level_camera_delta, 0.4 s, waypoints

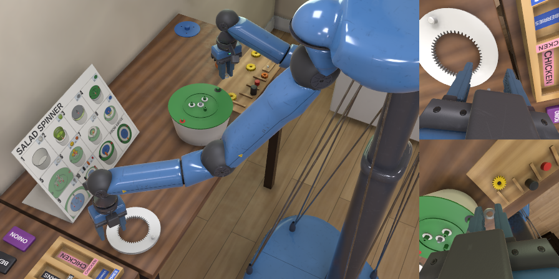R 60 1307 1504, 0 100 1, 88 -1 47, 21. L -283 1401 915, 0 100 0, -86 0 -51, 56. Base. Camera 1458, 0 74 67, 100 0 0

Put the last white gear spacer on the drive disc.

R447489396500496501479 L500500500 B500500500
